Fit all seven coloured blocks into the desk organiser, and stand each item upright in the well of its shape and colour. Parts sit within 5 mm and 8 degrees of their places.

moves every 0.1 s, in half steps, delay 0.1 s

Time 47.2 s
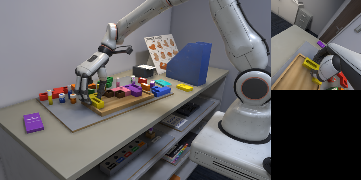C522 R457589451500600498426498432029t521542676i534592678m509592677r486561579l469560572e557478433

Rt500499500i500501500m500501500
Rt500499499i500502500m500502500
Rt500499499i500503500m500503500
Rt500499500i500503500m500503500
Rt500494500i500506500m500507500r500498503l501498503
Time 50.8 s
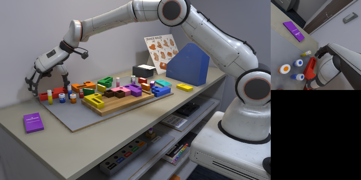C522 R405586470484595526416500446116t521498677i534635678m509636678r486557593l469556584e533500437

R502500501
hold
hold
hold
R503502500
R504508498500502500500
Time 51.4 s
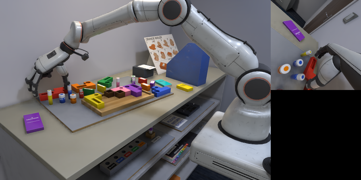C522 R405586470483595526416500446116t521498677i534635678m509636678r486557593l469556584e533500437

R504516498
R503518500
R502518501
R502512501
R503504500
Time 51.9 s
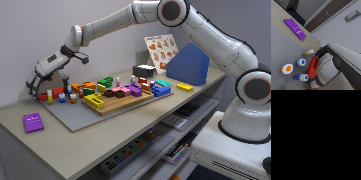C522 R405591470483595526415500447116t521498677i534635678m509636678r486557593l469556584e533501437

hold
hold
Rt500501500i500499500m500498500
Rt500503500i500496500m500496500
Rm500496500
Rt500503500i500496500m500495500
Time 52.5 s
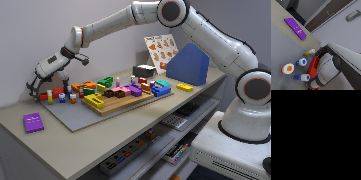C522 R405592470483595526416500447112t522500677i534632678m509633678r486557593l469556584e533501437

Rt500503500i500496500m500495500
Rm500495500
Rt500503500i500496500m500495500
Rt500498500i500496500m500501500
Rt500499500i500501500m500500499
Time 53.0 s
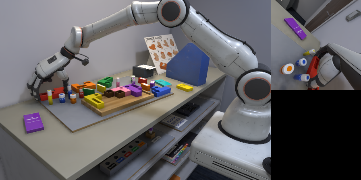C522 R405592470483595526416500446104t522502677i534627678m509627678r486557593l469556584e533501437

Rt500510500i500497500m500495499r500500498l501500499
Rt500521500i499492500m500490499r500500496l501501496
Rt501528500i499487500m500487499r500500496
Rm500486499r500500496l501501496
Rt501527499i499485500m500484498r500500496l501501497
Rr500500496l501501497
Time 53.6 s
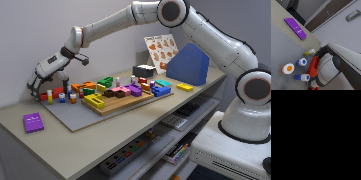C522 R405592470483595526415500447100t522505677i534626678m509626678r486557589l470557580e533501437

Rr500501496l500501497
Ri499486500r499501496l500500497
Rt500528499m499485499r499501496l500501497
R503488500
R503474500r500501497l500501497
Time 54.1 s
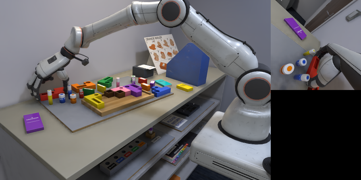C522 R405592470483595526416500447100t522504677i534626678m509626678r486558583l470558575e533501437

R504444495500504500500
R506418490500508500500r500502498
R514406478500518500500
R523420467500528500500
R525448458501534498500
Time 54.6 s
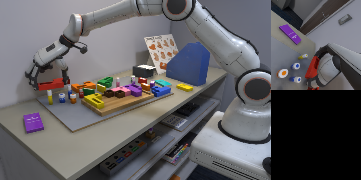C522 R406577468485595527412500453100t522504677i533626678m509626678r486560580l469559572e537494434

R526474454501536498500
R526492454501536498500
R529496453503536500500
R527498455503538500500
R527498452501538498500
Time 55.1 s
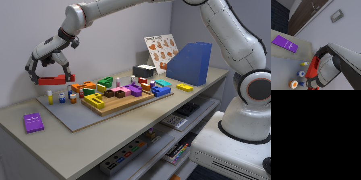C522 R413570456495595530401500484100t522504677i533626678m509626678r486560579l469559572e546483423

R527498455501536498500
R527500455503536497500
R527496455503538497500
R527498455501538498500
R526496457503536500500
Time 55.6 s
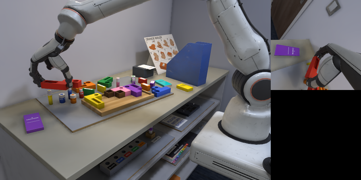C522 R420570444506595530402500519100t522504677i533626678m509626678r486560579l469559572e549479414

R527498455504536498500
R529500456503536497500
R529508456500538497500
R528530458500538497500
R526554457501536496500
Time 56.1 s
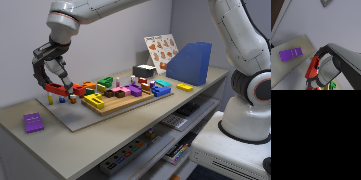C522 R428570432515595526414499552100t522504677i533626678m509626678r486560579l469559572e549480407

R525578461501532496500
R523582470501526498500
R517562480501518498500
R509534489500508497500
R504510495
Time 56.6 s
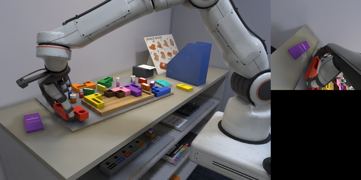C522 R434588422522595522431499573100t522504677i533626678m509626678r486560579l469559572e540487401

hold
R503498500500500500500
hold
Rt499528499m500485498r499501500
hold
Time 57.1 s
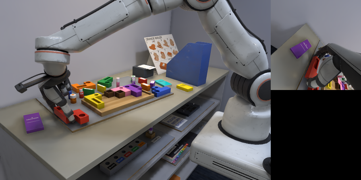C522 R434590422523595521432500574100t522504677i533626678m509626678r486560579l469559572e539487401

hold
R503500500
R504504501501500498500
R506506500503500497500
R503504500
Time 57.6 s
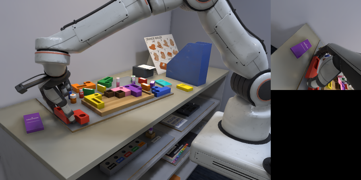C522 R434591422524595522432500574100t521504677i533626678m509626678r485561580l469559572e539488401

hold
R502500501
R503500500
hold
hold
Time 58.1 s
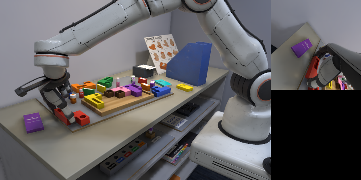C522 R434592422525594522432500574100t521504677i533626678m509626678r485561580l469559572e538488400

Rt501521500i500490500m500489499
Rt500507500i500497500m500496500
Rt500499500i500501500m500501500
R502498501t500499500i500502500
Rt500499500i500502500m500502500
Rt500499500i500503500m500502500
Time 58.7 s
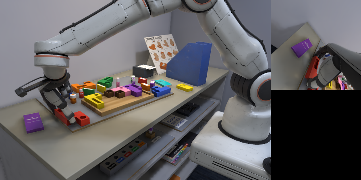C522 R434592422525594523432500574104t521502676i534627678m509627678r485561580l469559572e538488400

Rt500495500i500507500m500507500r500499502l500499502
Rt500494500i500507500m500507500r500498506
Rt500497500r500498505l501497507
Rr500498509l501499505
R503496500l502497505
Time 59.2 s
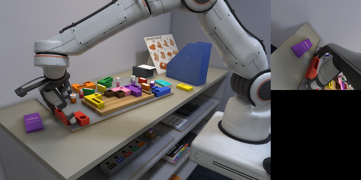C522 R434592422525594522432500574118t521496676i534635678m509635678r486559584l469557575e538489400

R503488500t500501500r500499507l501498504
R504474501r500500503l501499504
R503446505500496503500r500500503
R504424511500492503500r500500501l500501502
R505420522497482503500
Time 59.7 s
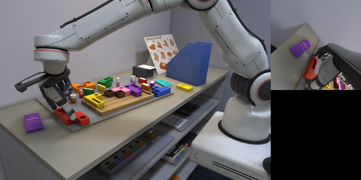C522 R434587422524594523431500573117t521497676i534635678m509635678r486557593l470555583e541486401

R506436534496472502500l500500501
R507462542495466503500
R508484546495464503500
R510496547495464503500
R507498548493464505500
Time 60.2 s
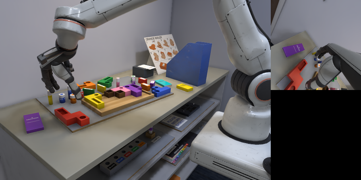C522 R435573431516596525415500553117t521497676i534635678m509635678r486557594l469555584e553477407

R507498548493466505500
R509498549492466504500
R508498546493468502500
R507498548493470502500
R505500546493472502500
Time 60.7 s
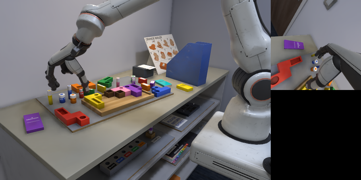C522 R436573444506597524402500522117t521497676i534635678m509635678r486557594l469555584e561473414

R504498545492474504500
R505496544493476502500
R507498545493476502500
R507500545493474502500
R505500546494474500500
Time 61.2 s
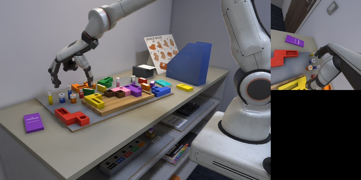C522 R436573456499598519400500497117t521497676i534635678m509635678r486557594l469555584e562473421

R504496548493474499500
R504498548493474499500
R506498549492476501500
R506498549493476499500
R506498549493478499500
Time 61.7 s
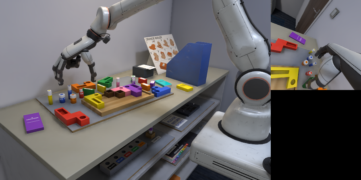C522 R437573468495599513404499473117t521497676i534635678m509635678r486557594l469555584e558477430

R504500548494480498500
R504500548494480498500
R504500548494480498500
R504498548494482498500
R503498549495482496500
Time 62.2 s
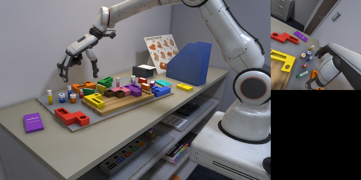C522 R437573481495600507411499454117t521497676i534635678m509635678r486557594l469555584e551486441

R504506548495484496500
R503518547495484496500
R502538544495486496500
R502560538494490498500
R502564528497494497500
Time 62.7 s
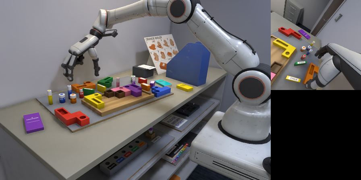C522 R437577494498600502420499440117t521497676i534635678m509635678r486557594l469555584e543500453

R503546515498496499500
R502520504
R502506501
hold
hold
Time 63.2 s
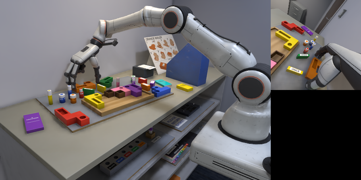C522 R438588498499600500422499437117t521497676i534635678m509635678r486557594l469555584e540508458

hold
hold
R497502500500498500500
R493506499501498498500
R496510499
R500510497
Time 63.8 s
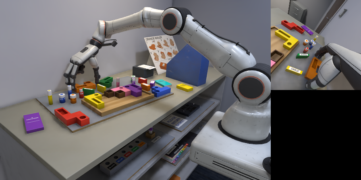C522 R437589498500600500423500437117t521497676i534635678m509635678r486557594l469555584e539510459

R503510500
R503506500
hold
hold
R500498500
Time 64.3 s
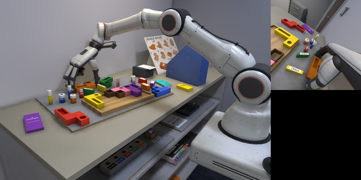C522 R437591498500600500423500437117t521497676i534635678m509635678r486557594l469555584e538511459

hold
hold
Rt500504500i500497500m500497500
Rt500506500i500495500m500495500
Rt500506500i500495500m500495500
Rt500505500i500495500m500495500
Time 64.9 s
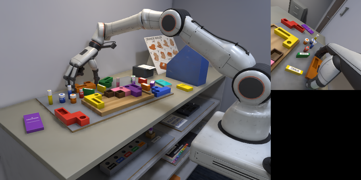C522 R436591498500600500423500437110t521501677i534632678m509633678r486557594l469555584e538511459

Rt500505500i500495500m500495500
Rt500500501i500495500m500495500
Rt500506501i500498501m500498500
Rt501518501i499494501m500494500r500501496l501501497
Rt501529499i499490500m500490499r500500496l501501496
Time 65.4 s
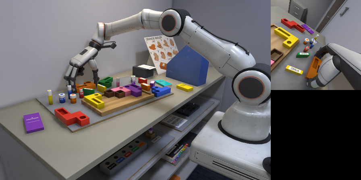C522 R436591498500600500423500437103t521504677i534628678m509628678r486557594l469555584e538511459

Rt501529499i499487500m500488499r500500496
Rr500500496l501501496
Rt501526499m500487499r500500496
Rr500501496l501501497
Rr500501496l500501497
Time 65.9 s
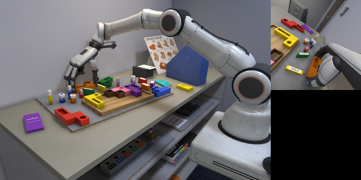C522 R436591498500600500423500437100t521507677i533628678m509628678r486557587l470557578e538511459

hold
R503496500r500501496l500501497
R503488500
R504476498r500501497l500501498
R511448496
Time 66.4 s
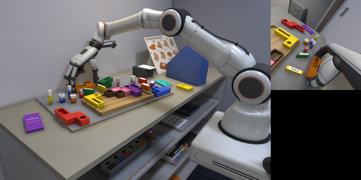C522 R436590498500600500423500437100t521507677i534628678m509628678r486559582l469558574e538511459

R523422491r499502498l500501499
R548412483500498500500
R572426474
R588452470500498500500
R598478467498498499500
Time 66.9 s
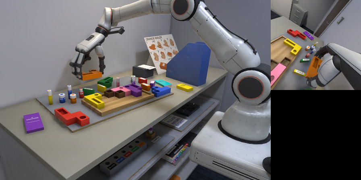C522 R448572493499600501423500436100t521507677i534628678m509628678r486560580l469560572e547496453

R602494465
R600498464498496499500
R602498463
R600498464
R602498465498498496500
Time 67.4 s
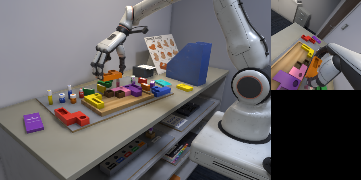C522 R475571484498600501425499434100t521507677i534628678m509628678r486560580l469560572e566478442

R599500466498496496500
R598502464
R596508466498496496500
R585526470
R573546475
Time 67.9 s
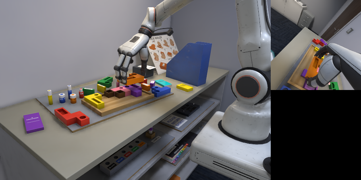C522 R501572475498600502426500432100t521507677i534628678m509628678r486560580l469560572e582468429

R548544483
R526530491
R510514498498498499500
R503506500
hold
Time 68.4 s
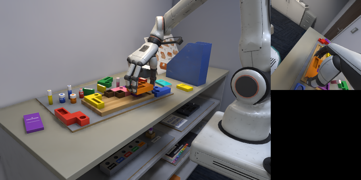C522 R510581473499600501427500432100t521507677i534628678m509628678r486560580l469560572e585467427

hold
hold
R500502500
R500506500503500500500
R500508500
R500508500
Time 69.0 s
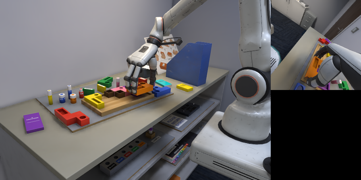C522 R509582473500600501427500431100t521507677i534628678m509628678r486560580l469560572e585468427

R502508501
R503508500
R503510500
R499508502
R495504506
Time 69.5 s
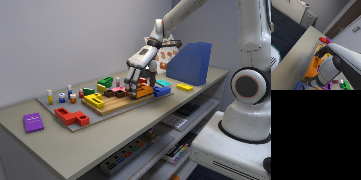C522 R509585473500600502427501431100t521507677i534628678m509628678r486560580l469560572e584468428

R495502506
R497502503
R499502502
R500506500
R503508500
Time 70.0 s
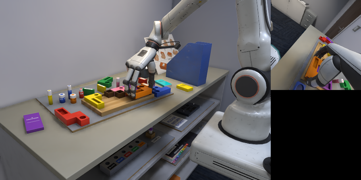C522 R508586474500600501427501432100t521507677i534628678m509628678r486560580l469560572e582469430

R503510500
R503510500
R503506500
hold
R501498498
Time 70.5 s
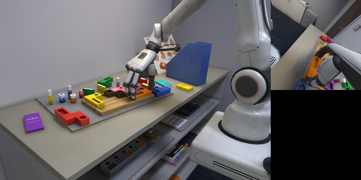C522 R508589474500600502427501431100t521507677i534628678m509628678r486560580l469560572e582469431

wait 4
R501500498
hold
hold
Rt500520499i500490500m499490499
Rt500507500i500497500m500497500
Rt500499500i500501500m500501500
Rt500499500i500502500
Rt500499500i500502500m500502500
Rt500499500i500503500m500503500
